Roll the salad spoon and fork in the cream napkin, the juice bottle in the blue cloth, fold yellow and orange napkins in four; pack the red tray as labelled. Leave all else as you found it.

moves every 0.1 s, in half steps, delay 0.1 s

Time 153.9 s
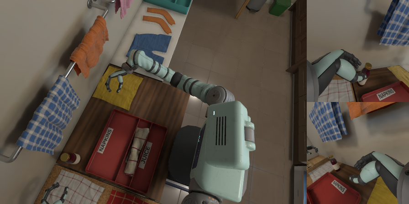C567 R462696347490549413401497510026t513520604i518558605m504559605e551719379 L422693238527549583595500469027t512480604i518441605m503441605e497705178

R469464485470514502500 L489466517527498492500
R469462485472514503500 L490466519527498492500
R468462484473514504500 L490466522527500492500
R467462481472512506500 L492470531527500492500
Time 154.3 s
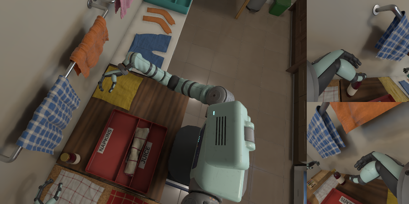C567 R454688344480529406402499520026t513520604i518558605m504559605e546720373 L419685242529528591595500469027t512480604i518441605m503441605e494706183

R467462478471510507500 L495470537527500492500
R466462475473510508500e470504451 L496470543524500492500
R469464477476510508500 L497472544524500492500
R483476486485506505500 L500482529515500495500
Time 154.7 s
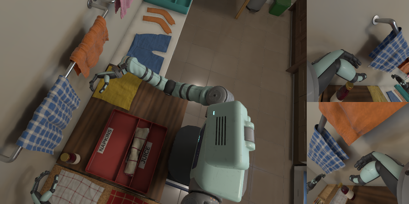C567 R446679339472507404404500528026t513520604i518558605m504559605e540721365 L416679250531507595595500469027t512480604i518441605m503441605e491708190

hold
hold
L504496501
hold
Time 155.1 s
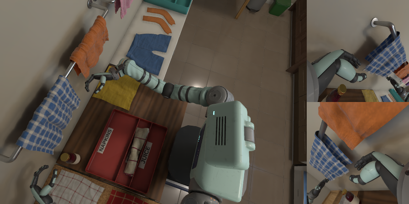C567 R443677337469500405405500531026t513520604i518558605m504559605e538721362 L416677253531500595595500469027t512480604i518441605m503441605e491709193

hold
hold
R505496503
hold
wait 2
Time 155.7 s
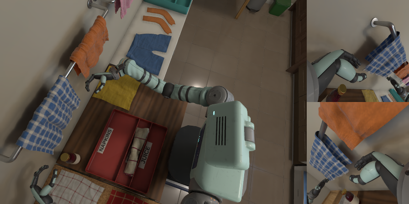C567 R443677337469501405405500531026t513520604i518558605m504559605e539721362 L416677253531500595595500469027t512480604i518441605m503441605e491709193

R493494493 L498498511
R483492486 L494498520
R481494485 L493498524
R482492483 L493500524
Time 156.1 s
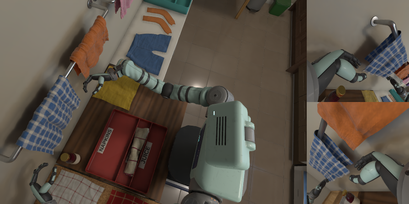C567 R441676335470501405405500530026t513520604i518558605m504559605e537719361 L415677256531500595595500469027t512480604i518441605m503441605e490708195

R485492483 L497498522
R489492483 L500498522
R492494483 L503498521
R492496483 L506496520
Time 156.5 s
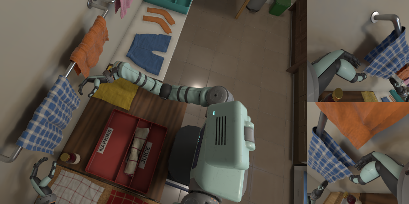C567 R437675331469500405405500531026t513520604i518558605m504559605e534717359 L414677261531500595595500469027t512480604i518441605m503441605e488708198

R495496482 L508496520
R496496481 L510496518
R496496481 L510496518
R496496481 L508496520
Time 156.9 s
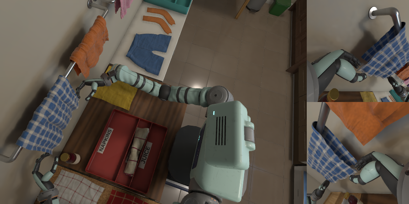C567 R435675327469501405405500531026t513520604i518558605m504559605e532717356 L415677265531501595595500469027t512480604i518441605m503441605e488709199

R498498482 L508496520
R498498482 L508496520
R496496481e496494499 L508498520
R497496483e497492505 L510496518
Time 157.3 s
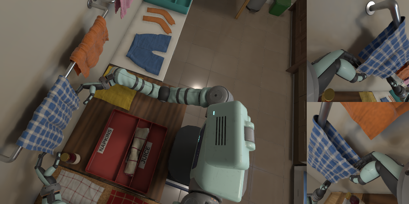C567 R433675323469501405405500531026t513520604i518558605m504559605e531716354 L416677270531501595595500469027t512480604i518441605m503441605e488710201

R501498491e498496503 L507496512
R504496498
hold
hold
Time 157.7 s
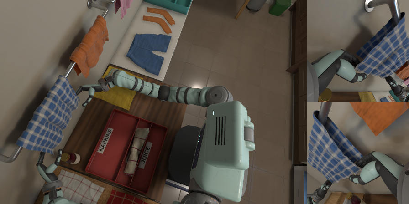C567 R433675321469500405405500531026t513520604i518558605m504559605e531716355 L416678271531501595595500469027t512480604i518441605m503441605e488710202

hold
Rt500502500i500497500m500498500 Lt500498500i500502500m500502500
Rt500505500i500494500m500495500 Lt500495500i500505500m500505500
Rm500495500 Lt500495500
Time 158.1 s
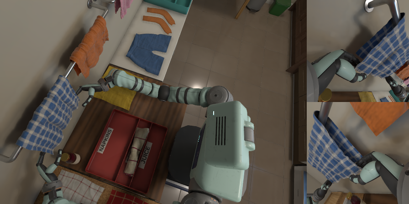C567 R433675321469501405405500531024t513521604i518557606m504558605e531716355 L416677271531500595595500469025t513480604i518442605m503442605e488710202

Rt500504500i500494500m500495500 Lt500495500i500505500m500505500
Rt500504500i500494500m500495500 Lt500496500i500505500m500505500
Ri500494500m500495500 Lt500496500i500505500m500505500
Rt500504500i500494500m500495500 Lt500496500i500505500m500505500
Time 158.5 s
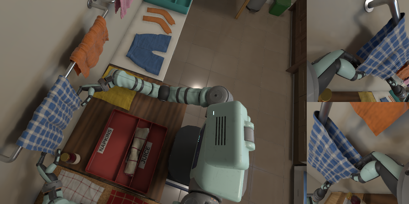C567 R433675321469501405405500531012t513526604i518550606m504552605e531716355 L416677271531500595595500469013t513474604i518448605m504448605e488710202

Rt500504500i500494500m500495500 Lt500496500i500505500m500505500
Rt500504500i500494499m500495500 Lt500496500i500505500m500505500
Rt500504500i500493498m500494499 Lt500496500i500505500m500505500
Rt500504500i500494498m500494499 Lt500495500i500506500m500505500
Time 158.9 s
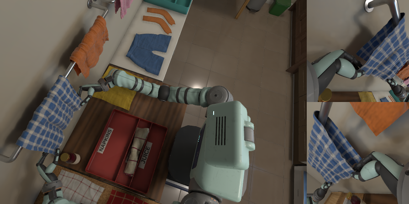C567 R433675321469501405405500531003t513530604i518544606m504547606e531716355 L416677271531500595595500469004t513470605i518453606m504453605e488710202

Rt500505500m500495500 Lt500495500i500506499m500505500
Rt500506500m500496501 Lt500495500i500506499m500506500
Rt500507499m500496500 Lt500493499i500506498
Rt501509497i499495498m500498498 Lt500491497i499506498m500503498
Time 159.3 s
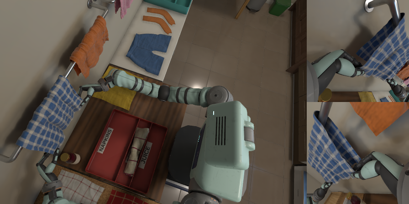C567 R433675321469501405405500531000t512531606i518542606m504541606e531716355 L416677271531500595595500469000t513468606i518457606m503459606e488710202

Rt503524489i498485493m501492495 Lt503475490i498515493m501508495
Rt505536480i497477487m501488492 Lt505462479i496523487m502513491
Rt506539476i497474485m501486492 Lt506458475i496527484m501515491
Ri497474485m499487492
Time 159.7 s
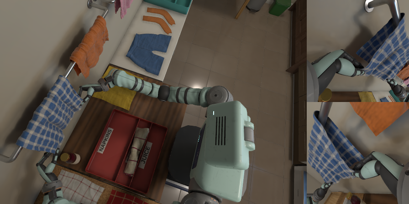C567 R433675321469501405405500531000t512535604i518541605m505539605e531716355 L416677271531500595595500469000t513468606i518458606m504461605e488710202

Rt506534478 Lm501511493
hold
hold
hold
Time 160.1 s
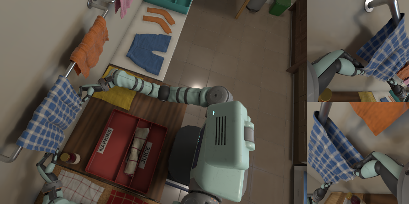C567 R433675321469500405405500531000t512537604i518541605m504539605e531716355 L416677271531501595595500469000t513467606i519458606m504465604e488710202

hold
hold
hold
hold
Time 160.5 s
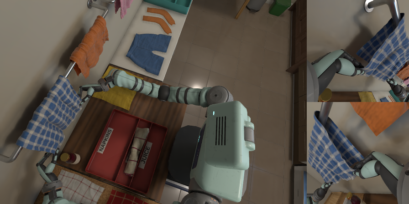C567 R433675321469501405405500531000t511537604i518541605m504540606e531716355 L416677271531500595595500469000t513467606i519458606m504465604e488710202

hold
hold
hold
R517492497498500496500 L519490496499498494500
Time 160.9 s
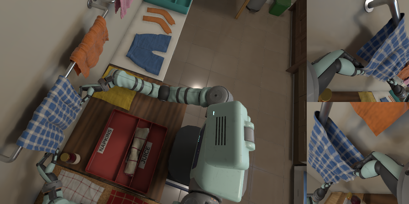C567 R433675321469500405405500531000t511537604i518540605m504540606e531716355 L416677271531500595595500469000t513467606i519458606m504465604e488710202

R532488492495500489500 L533484490498498489500
R538484489496500488500 L537482488496500488500
R537484491496500488500m501486491 L537482488496502488500
R534484491496500488500 L535480490496502488500
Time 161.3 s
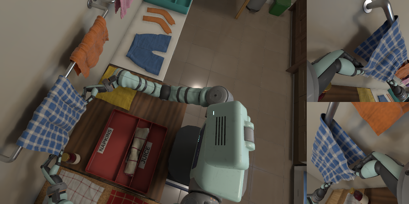C567 R439673319469500405405508531000t511537604i518540605m504540606e533717357 L422675269530500595595492470000t513467606i519458606m504465604e490710196

R534482491496500488500 L534480491496500488500
R532482492496500488500 L534480491496500488500
R532480492496498488500 L534478491496502488500
R533478493495498489500 L533478490497502491500e505488482
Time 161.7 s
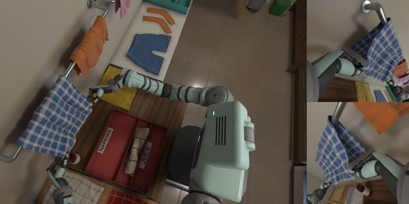C567 R446670317469500405407518531000t511537604i518540605m503540606e535718360 L430671267531500595594482470000t513467606i519457606m504465604e493708188

R532478492497500491500 L530476491497500493500
R532478492498500492500 L530474491497500493500
R530478494497500493500 L532476492498500492500
R529476493497498493500 L532476492497500493500
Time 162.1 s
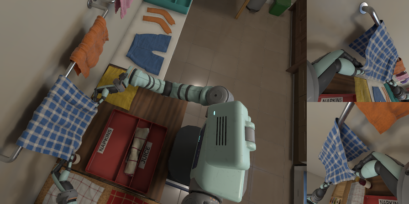C567 R452665315469500405408525530000t510537604i518540605m503540606e535716362 L436666265530500595592475471000t513467606i519457606m504465604e494705182

R529474493497498493500 L529474493497502493500
R530472494499500494500 L529472493497502493500
R529472493499500494500 L529472493497500493500
R529472493497500493500 L529470493499500494500
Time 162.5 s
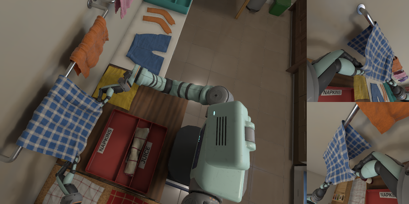C567 R458660313469500405409530530000t510537604i518540605m503540606e535713365 L442661263531501595591469471000t513467606i519457606m504465603e496700177

R529470493498500492500e491482506 L529470493499500494500
R529470493498498492500e490480508 L529468493498500492500
R528470494497498493500 L527468492498502492500
R527466496497500493500 L526468493497502493500
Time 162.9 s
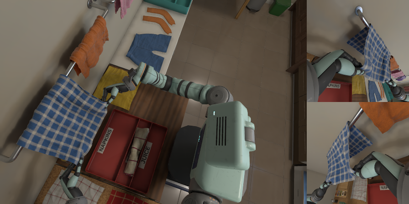C567 R464654311469500405411536529000t510537604i518540605m503540606e533709368 L448655261530500595589464472000t513467606i519457606m504465603e497694172

R526466493497500493500 L526466493497500493500
R526466493497500493500 L526466493497500493500
R525466495497500493500 L523468494499500494500
R516478498 L516478498
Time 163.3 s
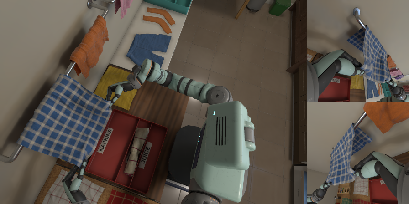C567 R469647309469500405413541528000t510537604i518540605m503540606e532702371 L453648259531500595587459472000t513467606i519457606m504465603e498687168

hold
hold
hold
hold
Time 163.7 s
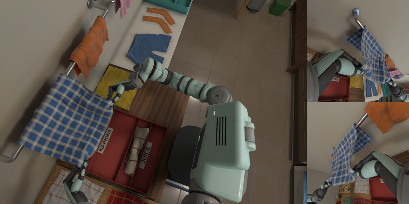C567 R470646309469500405414542528000t510538604i518540605m503540606e531700372 L454647259531500595586458472000t513467606i519457606m504465603e499685167

hold
hold
hold
hold
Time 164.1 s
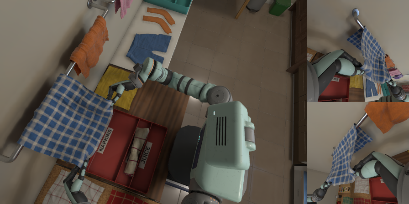C567 R470646309469500405414542528000t510538604i518540605m503540606e531700372 L454647259531500595586458472000t513467606i519457606m504465603e499685167

hold
hold
hold
hold
hold
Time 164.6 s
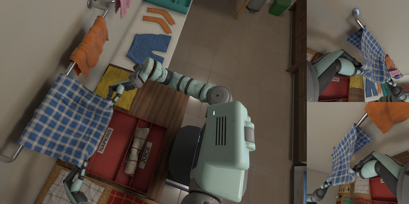C567 R470646309469500405414542528000t510538604i518540605m503540606e531700372 L454647259531500595586458472000t513467606i519457606m504465603e499685167

hold
hold
hold
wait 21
B493500500
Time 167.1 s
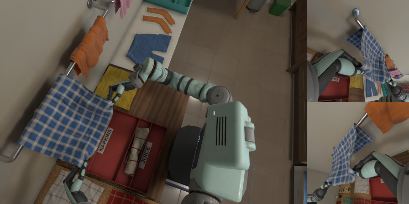C567 R470646309469500405414542528000t510538603i518540605m503540606e531700372 L454647259531500595586458472000t513467606i519457606m504465603e499685167

B479500500
B465499501
L522488495499500502500 B453499501
B446499501
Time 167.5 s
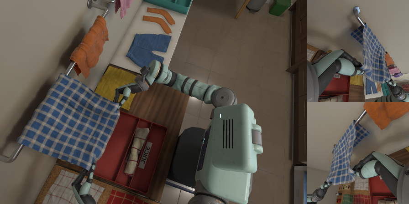C567 R479646306469500405414543528000t510538604i518539605m503540606e539699370 L463647256531500595586458472000t513467606i519457606m504465603e507685164

B444499501
B448499501
B456499500
B468499500
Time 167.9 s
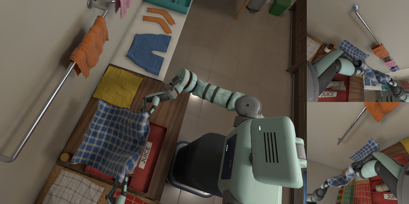C567 R505645298469500405413542528000t510538603i518539605m503539606e562700362 L489646247530500595587458473000t513467606i519457606m504465603e530685157

B483499501
hold
hold
hold
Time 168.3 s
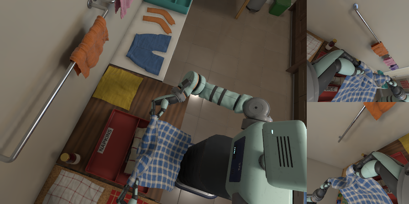C567 R511645296469500405414542528000t510538603i518539605m503539606e570700359 L495647246530500595587458473000t513467606i519457606m504465603e539685155

hold
hold
hold
hold
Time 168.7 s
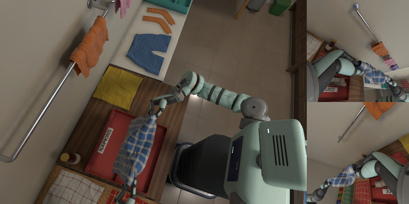C567 R510646296469500405414542528000t510538603i518539605m503539606e570699360 L494647246530500595586458473000t513467606i519457606m504465603e539685155

hold
hold
hold
hold
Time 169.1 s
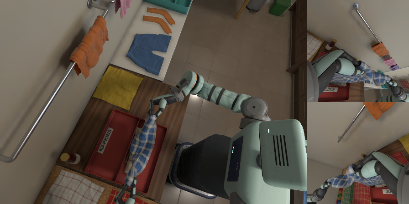C567 R509646297469500405414542528000t510538603i518539605m503539606e570700359 L493647246530500595586458473000t513467606i519457606m504465603e539685155

hold
hold
hold
hold
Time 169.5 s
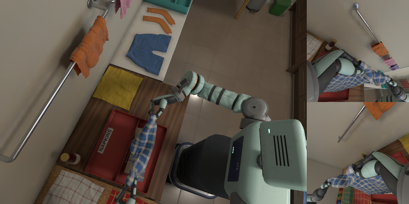C567 R510646296469500405414542528000t510538603i518539605m503539606e570699359 L494647246530500595586458473000t513467606i519457606m504465603e539685155

hold
hold
hold
hold
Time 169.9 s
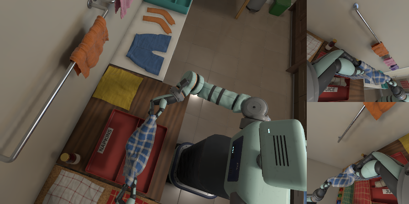C567 R509646296469500405414542528000t510538603i518539605m503539606e570700359 L493647246530500595586458473000t513467606i519457606m504465603e539685155

hold
hold
B500498500
B500490500
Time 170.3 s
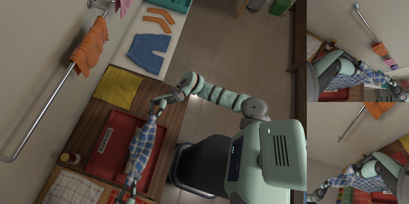C567 R509646296469500405414542528000t510538603i518539605m503539606e570700359 L493647246530500595586458473000t513467606i519457606m504465603e539685155

B500478500
B501465500
B501455500
B501447500
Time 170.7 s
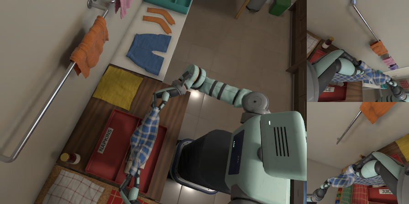C567 R513646307469500405414542528000t510538603i518539605m503540606e573700369 L497647256530500595586458473000t513467606i519457606m504465603e541685164

B501441500
B502439501
B502440501
B501444500
